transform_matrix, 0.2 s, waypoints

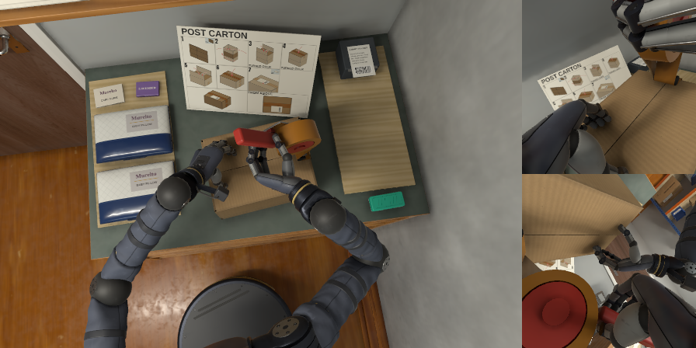R 493 -369 1210, 97 -25 5, 23 81 -55, 17, tips 15 28 125, 21 59 125, 4 61 125, -14 62 122, -28 62 109. L 517 -264 1055, -15 -31 -94, -80 60 -7, 75, tips 15 -1 124, 21 -91 126, 4 -91 125, -12 -94 122, -27 -93 108. Base. Camera 262 -232 2034, 20 -10 -97, -44 -90 0
right matrix: -0.097 0.230 0.968 0.493 -0.539 0.806 -0.245 -0.369 -0.837 -0.546 0.046 1.210; gripper: 0.017; thumb: 0.015 0.028 0.125; index: 0.021 0.059 0.125; middle: 0.004 0.061 0.125; ring: -0.014 0.062 0.122; little: -0.028 0.062 0.109
left matrix: -0.586 -0.795 -0.155 0.517 -0.735 0.603 -0.310 -0.264 0.340 -0.068 -0.938 1.055; gripper: 0.075; thumb: 0.015 -0.001 0.124; index: 0.021 -0.091 0.126; middle: 0.004 -0.091 0.125; ring: -0.012 -0.094 0.122; little: -0.027 -0.093 0.108
base: 0.000 0.000 0.000

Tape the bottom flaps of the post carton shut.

right matrix: -0.097 0.229 0.969 0.495 -0.525 0.815 -0.246 -0.370 -0.845 -0.533 0.041 1.207; gripper: 0.002; thumb: 0.024 0.062 0.111; index: 0.020 0.052 0.123; middle: 0.005 0.056 0.122; ring: -0.012 0.059 0.120; little: -0.030 0.058 0.108
left matrix: -0.587 -0.796 -0.150 0.518 -0.736 0.601 -0.312 -0.266 0.339 -0.073 -0.938 1.046; gripper: 0.072; thumb: 0.015 -0.004 0.125; index: 0.021 -0.090 0.126; middle: 0.004 -0.090 0.125; ring: -0.013 -0.091 0.122
